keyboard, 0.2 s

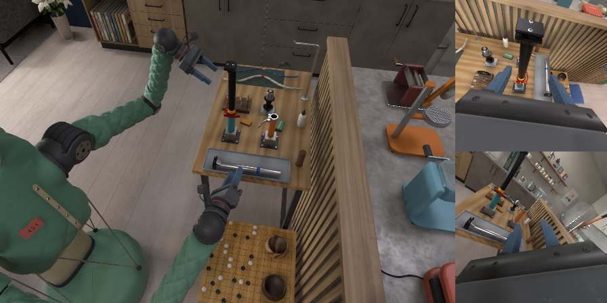R 27 776 526, 37 2 93, 55 -81 -20, 40. L -64 684 931, 79 57 -22, -26 0 -96, 76. Camera 1051, 0 78 62, 100 0 0

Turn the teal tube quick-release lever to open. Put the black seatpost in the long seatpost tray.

R> f21 w52 k3 q2 l7 L> d11 f24 s1 e1
